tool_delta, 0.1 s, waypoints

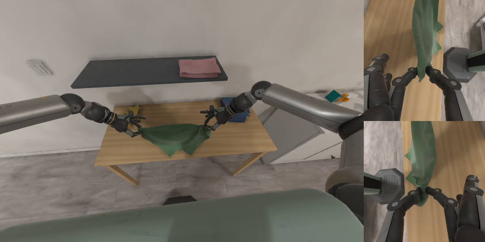R 141 561 404, -59 81 2, -4 -5 100, 1, tips 0 -10 146, 23 88 141, 0 9 148, -23 78 145. L -230 560 366, 58 80 11, 13 5 -99, 0, tips 0 10 146, 23 -78 145, 0 -8 148, -23 -78 145. Base. Head -6 52. Camera 765, 0 79 61, 100 0 0

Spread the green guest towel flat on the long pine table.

R527452467500500500499t500528484i500501499m500459471r500500500 L520548462499500500501t500471483i500500500m500541471r500500500 B500499500 E505496
